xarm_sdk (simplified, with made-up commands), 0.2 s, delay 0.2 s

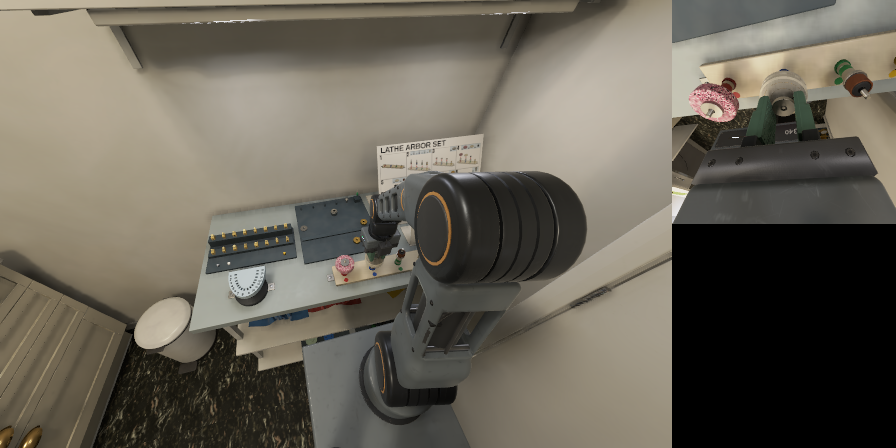R 361 -63 101, 0 0 -100, 0 -100 0, 26. Base. Camera 16 147 664, 65 -16 -75, -24 -97 0
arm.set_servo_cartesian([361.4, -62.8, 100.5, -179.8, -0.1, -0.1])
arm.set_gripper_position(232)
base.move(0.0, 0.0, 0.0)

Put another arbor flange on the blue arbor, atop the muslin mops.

arm.set_servo_cartesian([361.6, -62.7, 92.0, -179.8, -0.2, -0.1])
arm.set_gripper_position(3)
